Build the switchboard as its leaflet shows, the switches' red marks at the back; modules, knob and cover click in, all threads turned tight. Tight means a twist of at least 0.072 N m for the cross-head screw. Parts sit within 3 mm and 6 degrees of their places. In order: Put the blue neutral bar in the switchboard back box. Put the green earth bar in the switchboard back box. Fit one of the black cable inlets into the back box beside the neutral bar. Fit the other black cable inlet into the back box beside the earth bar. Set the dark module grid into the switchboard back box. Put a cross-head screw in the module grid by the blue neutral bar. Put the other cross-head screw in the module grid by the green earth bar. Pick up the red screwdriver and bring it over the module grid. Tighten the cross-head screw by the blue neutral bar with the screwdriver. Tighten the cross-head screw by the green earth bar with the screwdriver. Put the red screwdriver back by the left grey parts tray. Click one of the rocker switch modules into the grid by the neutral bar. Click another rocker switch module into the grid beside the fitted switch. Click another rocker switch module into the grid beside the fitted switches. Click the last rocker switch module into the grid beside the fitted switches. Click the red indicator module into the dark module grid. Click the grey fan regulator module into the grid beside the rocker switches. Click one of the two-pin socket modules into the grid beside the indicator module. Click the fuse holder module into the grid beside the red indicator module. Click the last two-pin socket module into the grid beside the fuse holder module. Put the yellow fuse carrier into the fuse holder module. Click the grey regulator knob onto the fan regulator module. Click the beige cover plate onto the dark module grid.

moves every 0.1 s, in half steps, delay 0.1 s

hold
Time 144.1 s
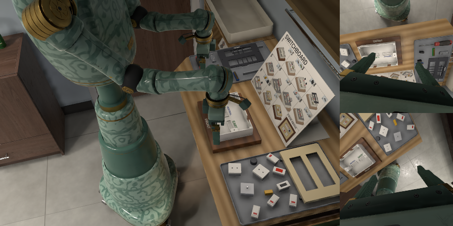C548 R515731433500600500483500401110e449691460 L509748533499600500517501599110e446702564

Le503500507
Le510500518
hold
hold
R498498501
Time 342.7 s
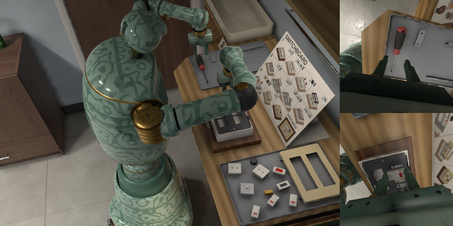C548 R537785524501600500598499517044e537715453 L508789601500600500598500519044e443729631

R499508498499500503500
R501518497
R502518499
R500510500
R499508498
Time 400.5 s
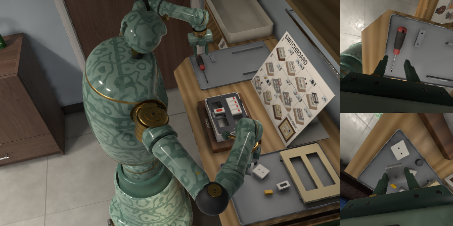C548 R540789439500600500543500590044e509729374 L508789601500600500598500519044e443729631

R501474600500548500500e577490572
R500476602501548502500e574482577
R500476602503548501500
R500478602502548499500
R502484601501550497500
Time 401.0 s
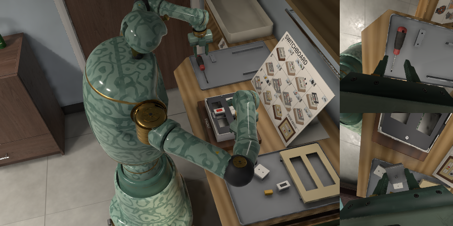C548 R541783466500600500578500563044e529725395 L508789601500600500598500519044e443729631

R500490602500550500500
R500496602502548499500
R501500598502546499500
R500506581502538499500
R499512559502528499500
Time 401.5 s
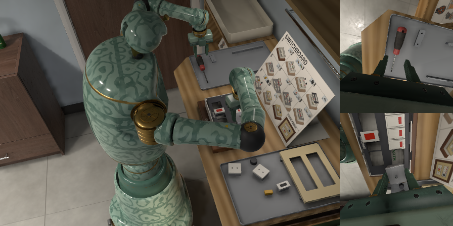C548 R542782492500600499597501525044e538721420 L508789601500600500598500519044e443729631

R501514532502516499500
R501512513502508499500
hold
R500502500
hold
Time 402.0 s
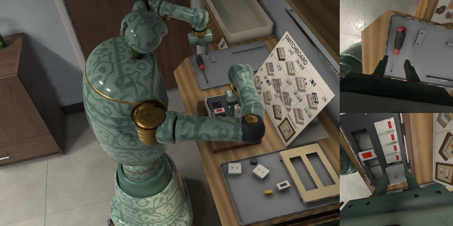C548 R542785496500600500598500517044e539722425 L508789601500600500598500519044e443729631

hold
R499508498
R498518496
R498516496
R499510498
R498508501
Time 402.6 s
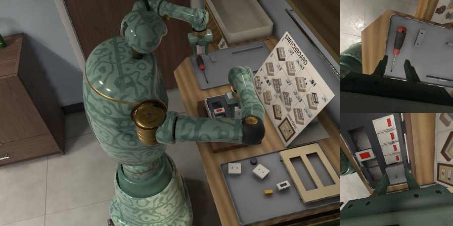C548 R542788496500600500598500517044e539724424 L508789601500600500598500519044e443729631

R498506501
R500506500
R499506498
hold
hold
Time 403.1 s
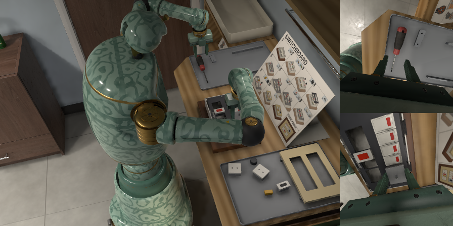C548 R542790496500600500599500517044e539726424 L508789601500600500598500519044e443729631

hold
R499508498
R499514498
R499518498
R499516498
R499514498
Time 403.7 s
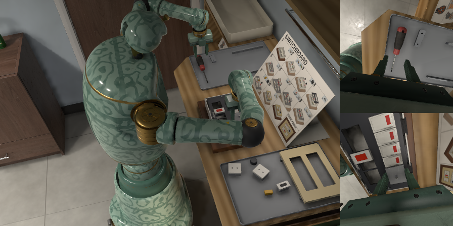C548 R542793496500600500598500517044e539728425 L508789601500600500598500519044e443729631

R499514498
R499516498
hold
R498506496
R498498496
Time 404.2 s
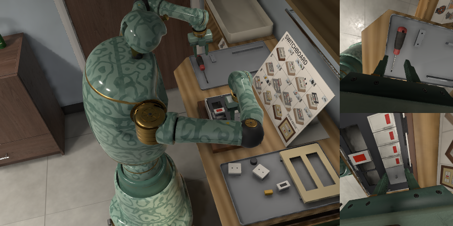C548 R542793496500600500598500518044e539728425 L508789601500600500598500519044e443729631

R498496496
hold
hold
hold
R499498498500500500500
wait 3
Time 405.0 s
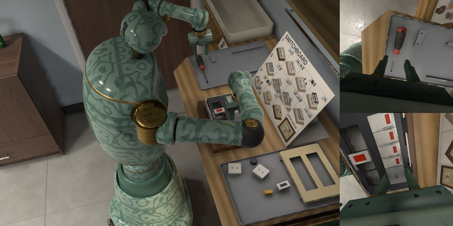C548 R542793496500600500598500518044e539728425 L508789601500600500598500519044e443729631

R499498498
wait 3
R499498498500500500511
hold
hold
R498500501
hold
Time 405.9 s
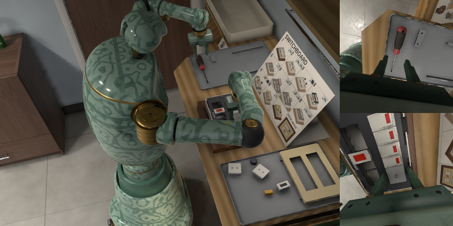C548 R542793496500600500598500517055e539728425 L508789601500600500598500519044e443729631

hold
R500498500
R499488498
R498476496
R499462492500494500500
R497454482498488501500
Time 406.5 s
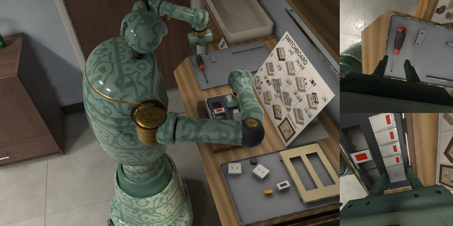C548 R542790496500600500598500518055e539725424 L508789601500600500598500519044e443729631

R492462460498472501500
R486478436501456502500
R483496414501440502500
R481508401500430500500
R480518398498428501500
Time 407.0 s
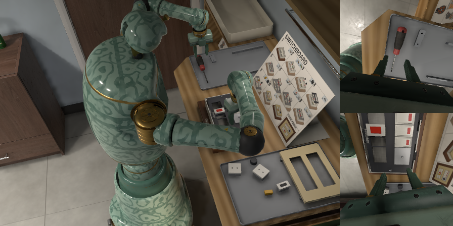C548 R539784480500600500585500553055e534725405 L508789601500600499598500519044e443729631

R478524398498430501500
R481534401498432501500
R480542404500434500500
R481544410500436500500
R483540420498442501500
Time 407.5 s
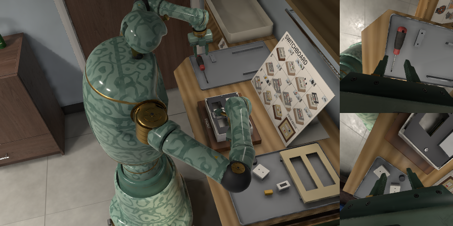C548 R534792454500600501536500593055e517733381 L508789601500600499598500519044e443729631

R487530440498458501500
R492520462499474498500
R497508482499488498500
R499502494
hold
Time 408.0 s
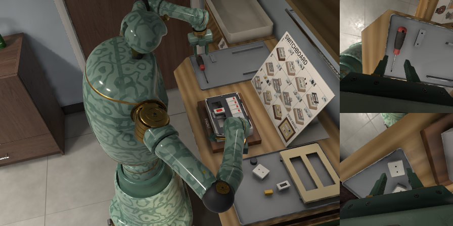C548 R531798443500600500509500600055e509734374 L508789601500600500598500519044e443729631

R500500500500500500500
hold
hold
R498510501
R499522503
R499532503
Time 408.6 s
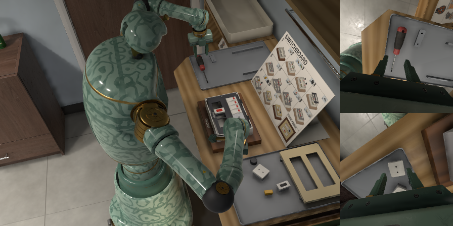C548 R531801443500600500509500600055e510735375 L508789601500600500598500519044e443729631

R498536501499500503500
R498528501
R500518500
hold
hold
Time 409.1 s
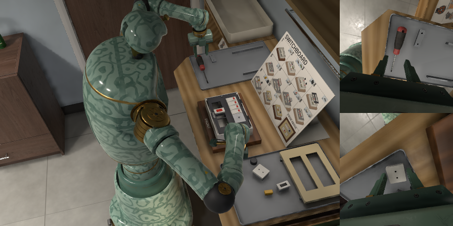C548 R531807443499600499509501600055e510738376 L508789601500600500598500519044e443729631

hold
R498500501502500499460
R498500501502500499460
R500498500500500500460
R500498500499500498490
R500498500499500498490
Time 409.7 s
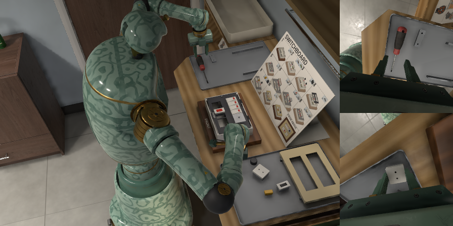C548 R531807443499600500509500600044e510738376 L508789601500600500598500519044e443729631

R499500498500500500490
hold
hold
hold
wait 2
R498488501
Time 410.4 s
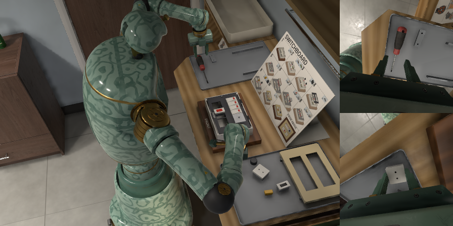C548 R531807443499600500509500600044e510738376 L508789601500600500598500519044e443729631

R498474501
R499456503500502500500
R501442506500504500500
R496436521500512500500
R493434540500520500500
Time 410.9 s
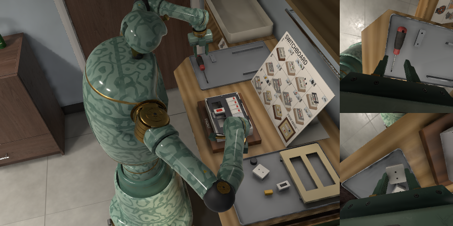C548 R531795445500600500513500599044e511733376 L508789601500600500598500519044e443729631

R491436565500530500500
R487442582500540500500
R485452591500546500500
R485464596501550502500
R485478602501552502500
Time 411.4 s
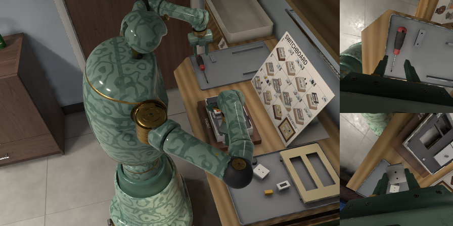C548 R528781466500600500548500588044e528726394 L508789601500600500598500519044e443729631

R484490605500552500500
R483496607500554500500
R481498608502554499500
R483500607504554498500
R484500605504554498500
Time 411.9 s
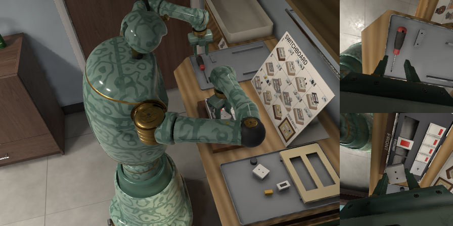C548 R524780495500600499584500554044e539719425 L508789601500600500598500519044e443729631

R485502602502552499500
R485504596502548499500
R489512575503538501500
R493520549504524500500
R497520523502512499500
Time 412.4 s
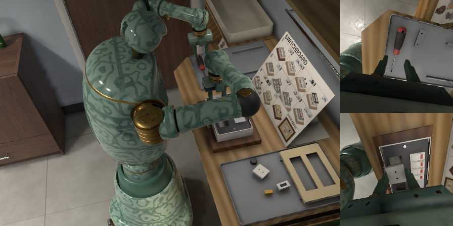C548 R521783517500600499598500520044e538716448 L508789601500600500598500519044e443729631

R501516506502504499500
R500510500
hold
hold
hold
R500508500
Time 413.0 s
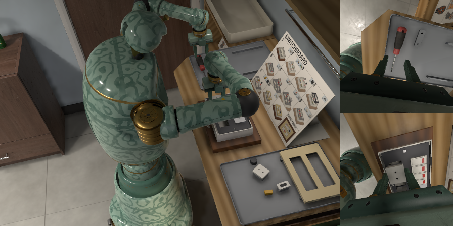C548 R521785518500600500598500518044e538718449 L508789601500600500598500519044e443729631

R500518500500502500500
R500516500
R500510500
R500506500
R500506500
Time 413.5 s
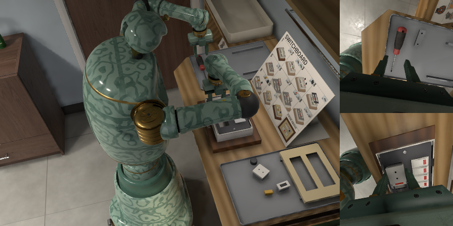C548 R521789518500600500599500517044e538721449 L508789601500600500598500519044e443729631

R498506501
R499506498
R499504498
hold
hold
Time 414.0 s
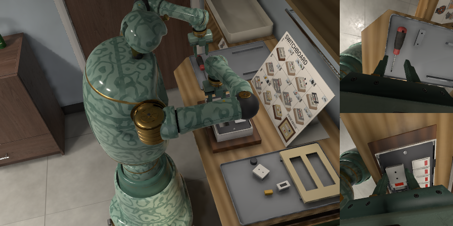C548 R521790518500600500599500517044e538722449 L508789601500600500598500519044e443729631

hold
R500506500
R498514501
R498518501
R500516500
R500512500
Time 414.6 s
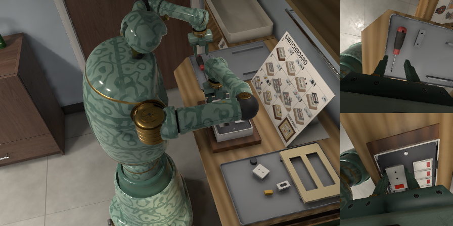C548 R521793518500600500599500517044e538723449 L508789601500600500598500519044e443729631

R500516500
R500518500
hold
R500508500
R500500500
R498498501
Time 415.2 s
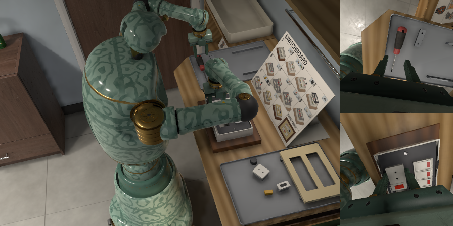C548 R521793518500600500599500517044e538724449 L508789601500600500598500519044e443729631

hold
hold
hold
R498498501498500501511
hold
hold
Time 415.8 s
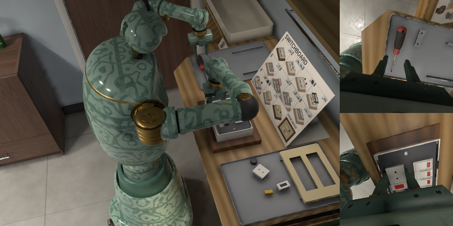C548 R521793518499600500599501517055e538724450 L508789601500600500598500519044e443729631

hold
hold
hold
R500488500
R501476497e501490493
R505462491
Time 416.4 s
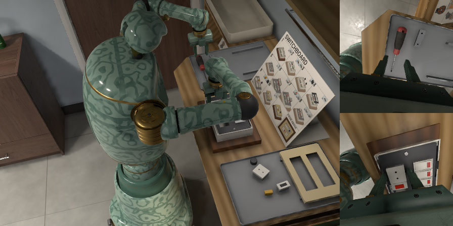C548 R521791518499600500599501517055e538722449 L508789601500600500598500519044e443729631

R510454478502498499500
R524462455
R538480431500498500500
R548494414498496501500
R550502404498496501500
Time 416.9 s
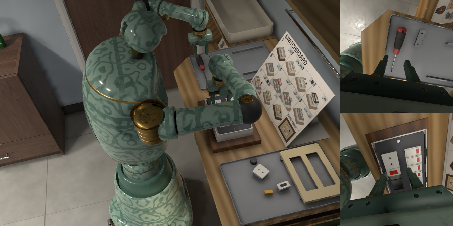C548 R527783507500600501598500519055e539718433 L508789601500600499598500519044e443729631

R553506401500496500500
R555506400499496498500
R555506400497496499500
R553506401498496501500
R553510401498496501500
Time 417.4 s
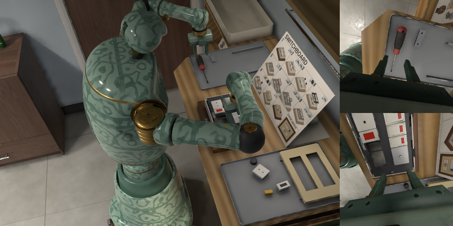C548 R542784480500600500597500523055e534721406 L508789601500600499598500519044e442729631

R553514401500496500500
R554518403499496498500
R554522403497496499500
R554526403498496501500
R552526404500496500500
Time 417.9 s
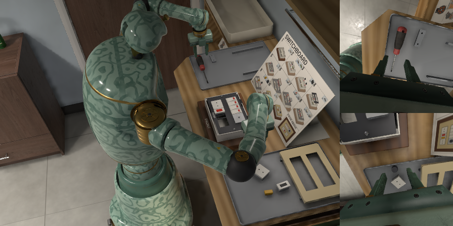C548 R556789454500600500596500527055e524725388 L508789601500600500598500519044e443729631

R552526404499496498500
R553526405499496498500
R552524408499496498500
R548522414499496498500
R535516435
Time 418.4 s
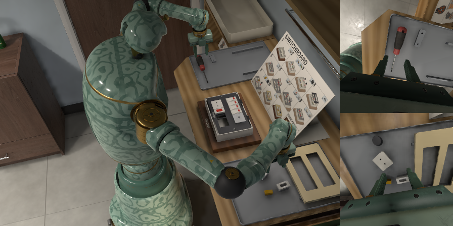C548 R570796429500600500595500530055e517729380 L508789601500600500598500519044e443729631

R522510460
R510504483
hold
R500500500
hold
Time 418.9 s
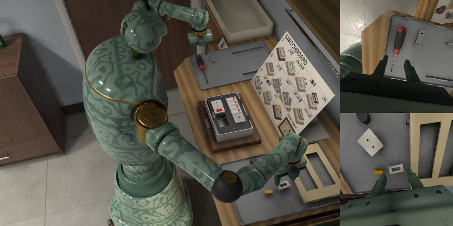C548 R574799421500600500595500531055e516730380 L508789601500600500598500519044e443729631

R500500500
R500508500500498500500
R498520501
R498532501
R498536501
R498528501
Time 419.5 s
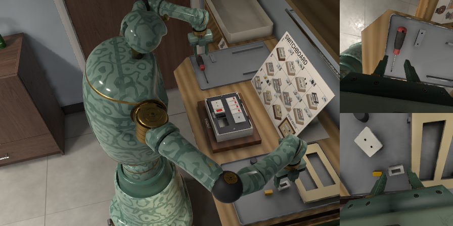C548 R574804421500600500595500532055e517732381 L508789601500600500598500519044e443729631

R498516501
R498506501
hold
R500500500
hold
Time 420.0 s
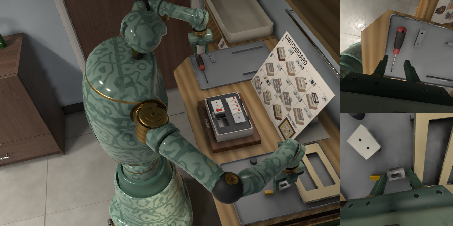C548 R574807421500600500595500532055e517733381 L508789601500600500598500519044e443729631

R500500500500500500460
R498498501500500500460
R498498501500500500490
R499498498500500500490
R499500498500500500490
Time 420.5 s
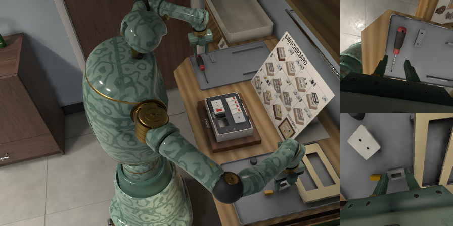C548 R574807421500600500595500532044e517733381 L508789601500600500598500519044e443729631

hold
hold
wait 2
R500488500
R500474500
R499454503
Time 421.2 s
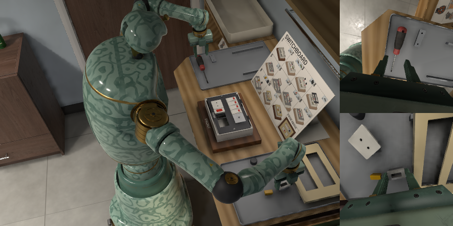C548 R574805421500600500595500532044e517733381 L508789601500600500598500519044e443729631

R493440509
R481440526500502500500
R470448546
R456458569500504500500
R446468586
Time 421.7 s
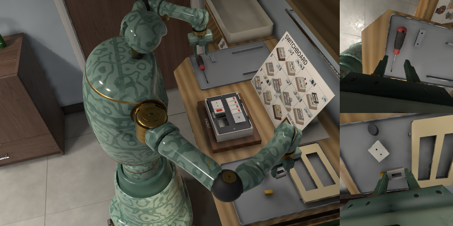C548 R568791431501600500595499530044e517727380 L508789601500600500598500519044e443729631

R440472593499504503500
R438472594501506502500
R438472594501506502500e534478540
R438474594501504502500e538476547
R441474595501504502500
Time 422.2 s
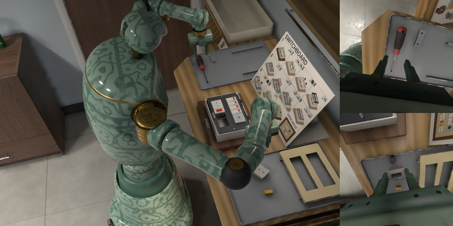C548 R552784456501600500597500526044e525723389 L508789601500600500598500519044e443729631

R441478595501504502500
R438486594501504502500
R438492594500504500500
R439496596502506499500
R439498596503506501500
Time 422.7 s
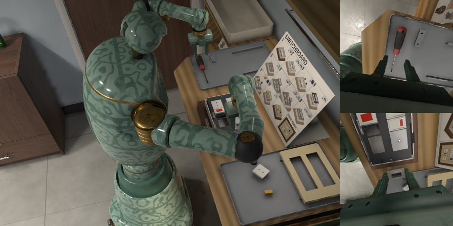C548 R537780481501600499598500521044e535718410 L508789601500600500598500519044e443729631

R440500593501504502500
R444504587500504500500
R456512569502504499500
R470518546
R485520522
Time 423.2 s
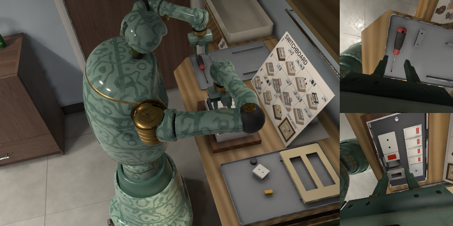C548 R524783501500600499598500518044e539717432 L508789601500600500598500519044e443729631

R494518507
hold
hold
hold
hold
R502510499
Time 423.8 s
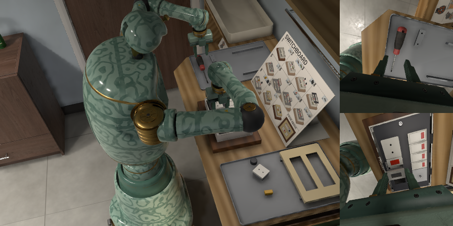C548 R523785502500600500598500518044e540719433 L508789601500600500598500519044e443729631

R504520498500502500500
R502518499
R500510500
R500506500
R500506500
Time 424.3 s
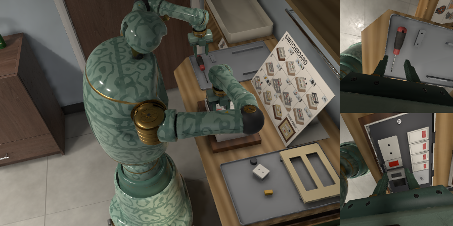C548 R524789502500600500599500517044e540721433 L508789601500600500598500519044e443729631

R500506500
R500508500
R500506500
hold
hold
R500510500
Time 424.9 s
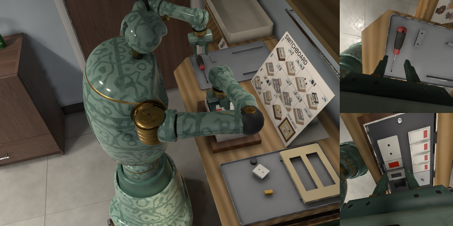C548 R524790502500600500599500517044e540722433 L508789601500600500598500519044e443729631

R498518501
R498520501
R498518501
R498522501
R500522500
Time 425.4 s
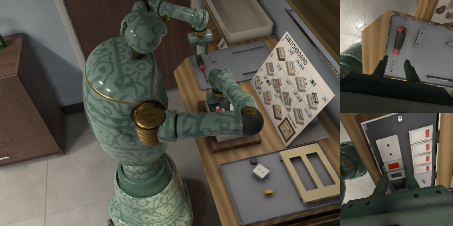C548 R524793502501600500599500517044e540724433 L508789601500600500598500519044e443729631

R500518500
R500516500
R500510500
R500502500
R498500501
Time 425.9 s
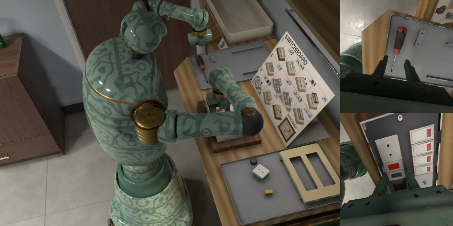C548 R524793502500600500599500517044e540724433 L508789601500600500598500519044e443729631

hold
hold
hold
R498500501500500500511
hold
hold
